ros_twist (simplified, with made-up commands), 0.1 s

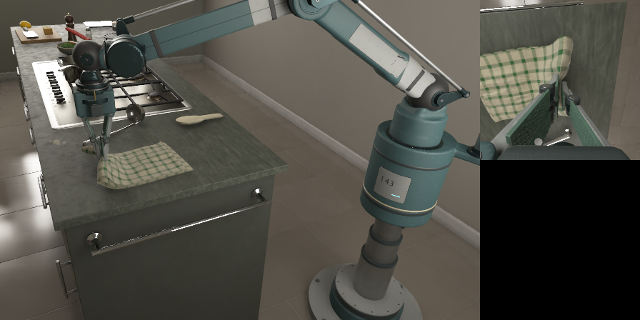R 942 -662 1013, 1 0 -100, 90 -43 1, 3. Camera 1497 361 1641, -67 -55 -50, -66 75 5

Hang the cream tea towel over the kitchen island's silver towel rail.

twist: {linear: {x: -0.053, y: 0.076, z: 0.127}, angular: {x: 0.03, y: 0.01, z: -0.72}}
gripper: {position: 0.000}
